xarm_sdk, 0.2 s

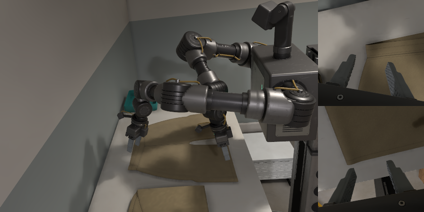R 272 79 103, -20 -3 -98, 3 -100 2, 56. L 672 38 129, 32 -2 -95, -36 -93 -10, 55. Base. Camera 365 1159 867, 14 -89 -43, -99 -9 -11
right.set_servo_cartesian([272.1, 78.6, 103.0, 178.9, 11.6, 1.7])
right.set_gripper_position(433)
left.set_servo_cartesian([671.9, 38.0, 128.9, -173.9, -18.0, -23.3])
left.set_gripper_position(425)
base.move(0.0, 0.0, 0.0)

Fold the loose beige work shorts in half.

right.set_servo_cartesian([267.6, 92.0, 89.9, 178.9, 12.7, 1.7])
right.set_gripper_position(402)
left.set_servo_cartesian([678.0, 37.4, 107.6, -175.7, -20.3, -16.2])
left.set_gripper_position(402)
